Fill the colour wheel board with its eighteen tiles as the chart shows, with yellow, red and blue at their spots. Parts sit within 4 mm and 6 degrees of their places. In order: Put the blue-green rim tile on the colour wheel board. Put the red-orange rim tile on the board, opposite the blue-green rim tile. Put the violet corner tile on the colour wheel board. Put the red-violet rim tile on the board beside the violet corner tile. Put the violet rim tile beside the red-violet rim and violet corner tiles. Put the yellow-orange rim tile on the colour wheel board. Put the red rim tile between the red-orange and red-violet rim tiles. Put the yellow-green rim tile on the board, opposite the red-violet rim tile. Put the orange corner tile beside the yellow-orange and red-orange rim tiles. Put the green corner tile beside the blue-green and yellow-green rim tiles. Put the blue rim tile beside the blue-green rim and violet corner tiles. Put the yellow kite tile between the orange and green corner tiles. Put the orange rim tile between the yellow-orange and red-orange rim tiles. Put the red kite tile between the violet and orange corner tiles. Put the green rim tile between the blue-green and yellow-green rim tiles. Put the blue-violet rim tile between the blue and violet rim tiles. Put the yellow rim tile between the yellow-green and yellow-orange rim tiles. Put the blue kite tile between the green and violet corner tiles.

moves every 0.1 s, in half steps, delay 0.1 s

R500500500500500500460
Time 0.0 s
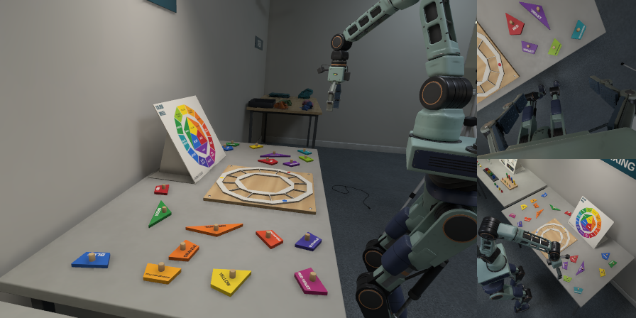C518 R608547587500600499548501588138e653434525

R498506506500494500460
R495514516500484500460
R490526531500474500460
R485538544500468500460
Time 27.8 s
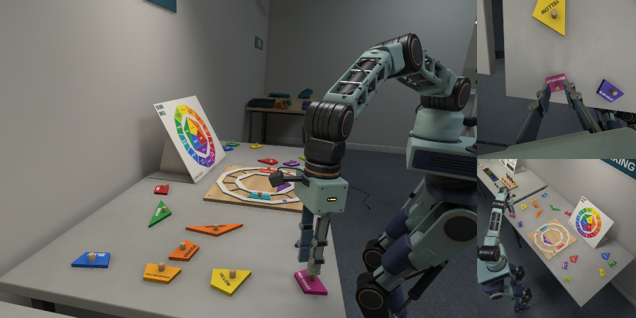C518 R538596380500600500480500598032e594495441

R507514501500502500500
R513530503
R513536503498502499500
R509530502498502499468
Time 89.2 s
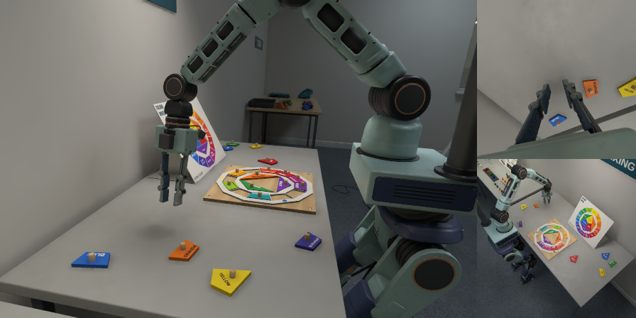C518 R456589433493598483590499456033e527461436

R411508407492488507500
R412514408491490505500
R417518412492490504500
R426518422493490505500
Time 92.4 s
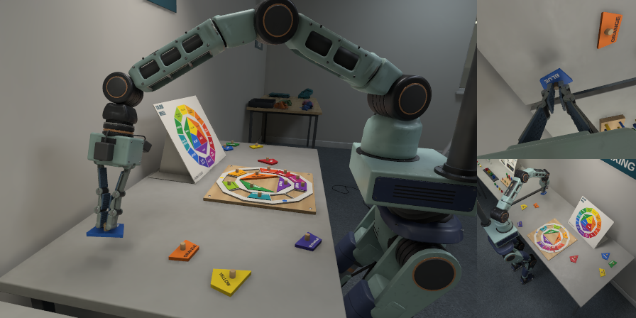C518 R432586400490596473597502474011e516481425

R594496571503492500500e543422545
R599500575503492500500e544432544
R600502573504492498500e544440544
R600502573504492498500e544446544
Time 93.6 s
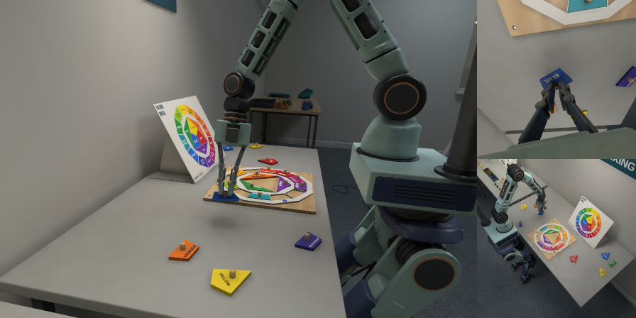C518 R496586447491597476599507492011e548444454

R597504574503494500500
R599508575503494500500
R599514575503492500500
R591516569503492500500
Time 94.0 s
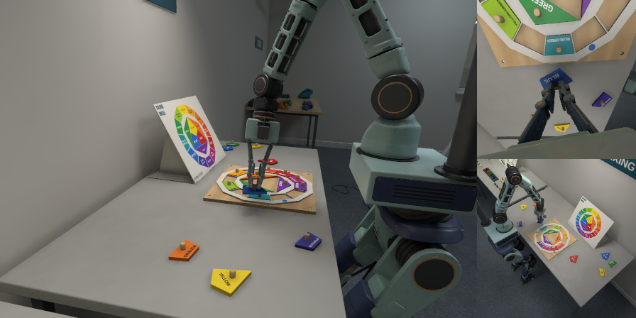C518 R518587463491597477600509497011e559440462

R580516560503492500500
R569514551503492500500
R553512540503494500500
R534508525
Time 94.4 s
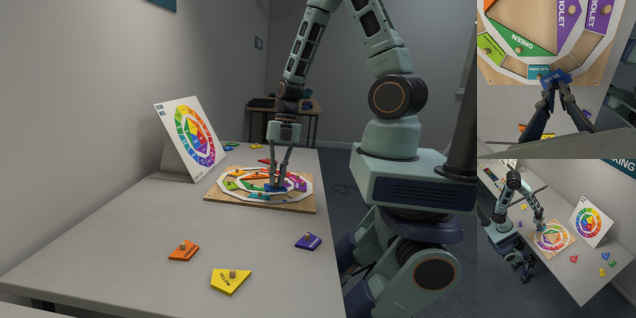C518 R534590475491597478599510503011e567440471

R519506515
R509504508
hold
hold
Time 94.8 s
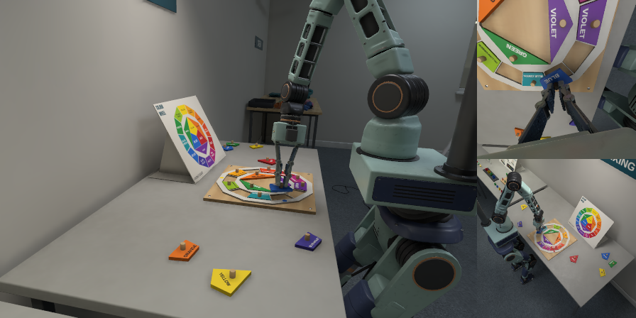C518 R538591478491597479599510503011e569440474

hold
R500512503
R502524504
R500528503
R500522500
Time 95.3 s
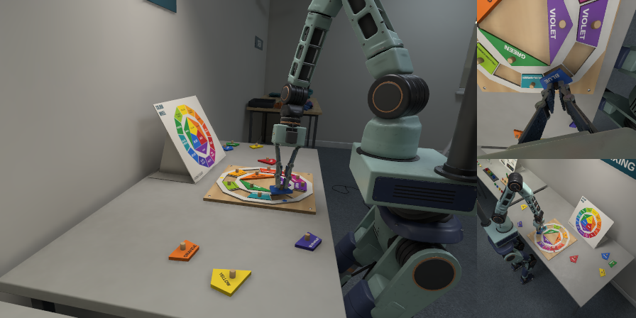C518 R539594478492597479600509503011e567442476

R501516498
R503510500
R507506498498500499500
R508502496497500497500
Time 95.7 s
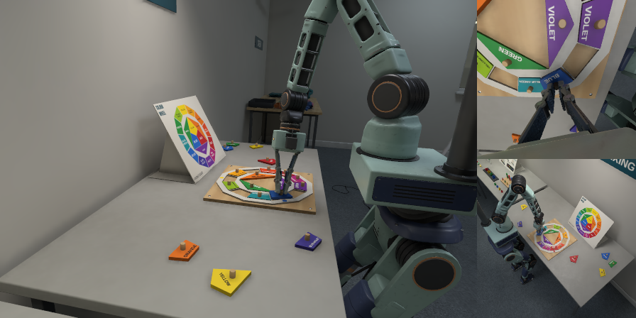C518 R539597478492597479599509503011e566445480

R504504498495500493500
R499506502490500487500
R496508502489500486500
R496508502492500488521
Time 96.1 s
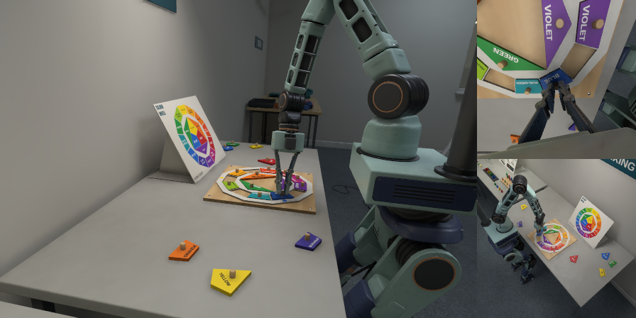C518 R539598479496597474600504503011e562446480

hold
R499498502
hold
hold
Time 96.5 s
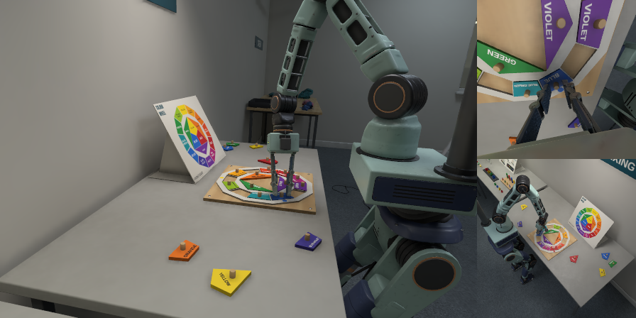C518 R539599479502595470600499503030e558449480

hold
R498482499
R497464495
R492462478503500500500
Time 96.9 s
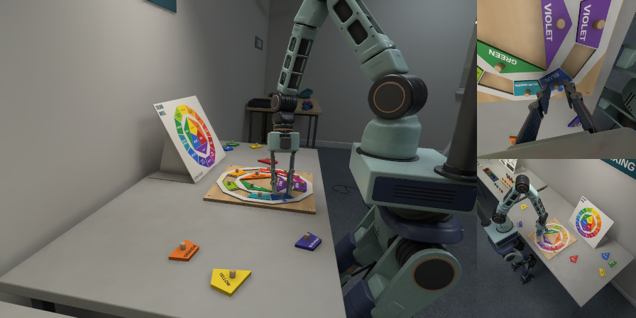C518 R539598479501596471600499503032e559447479

R484468459506502499500
R473478435507502501500
R463486416507502501500
R455494399507502501500
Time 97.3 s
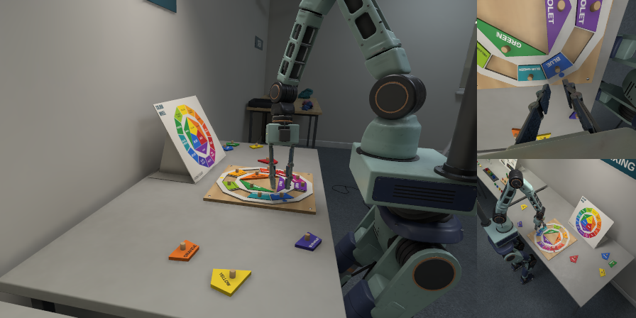C518 R535590470501597475600500502032e561441468

R453498387510502500500
R452500384510504500500
R451500383507504501500
R451498386506502502500
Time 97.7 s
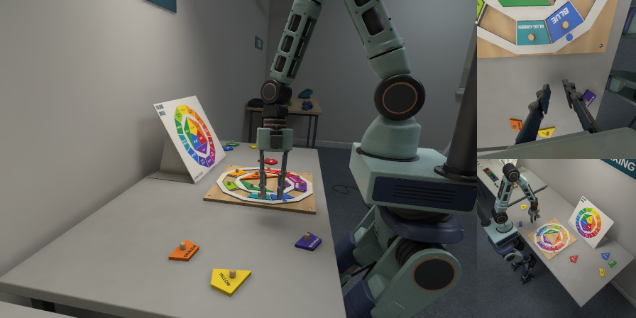C518 R527590450501598481600499500032e556439452

R449498384507502501500
R451500386507502501500
R452502384507502501500
R452508384507502501500
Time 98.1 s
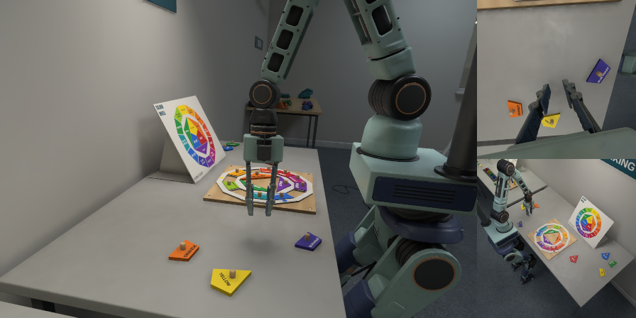C518 R516590425501599488600499498032e551440432

R454514385509504502500
R455516394509504502500
R458514402507502501500
R468512422506502502500
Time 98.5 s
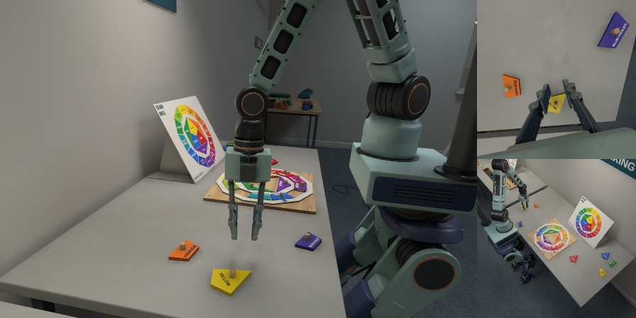C518 R504592398500600496600499496032e548447411

R473512437506502502500
R483508461
R489506478
R495502491
